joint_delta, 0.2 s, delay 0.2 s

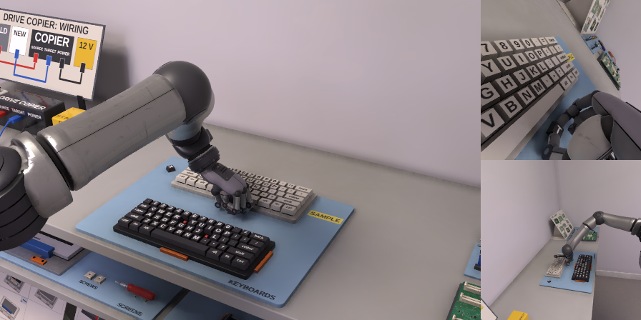R joints 106 21 40 81 89 79 -39, 545 -196 8, 0 0 -100, 8 -100 0, 6, tips 15 25 91, 15 50 92, 6 37 59, -9 34 53. Torso joints 730. Base. Camera -289 -711 671, 75 45 -48, 50 -87 -2

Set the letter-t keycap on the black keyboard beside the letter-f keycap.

R568530500586480501469494t501506497i501494497m500500497r500500498 B500500500
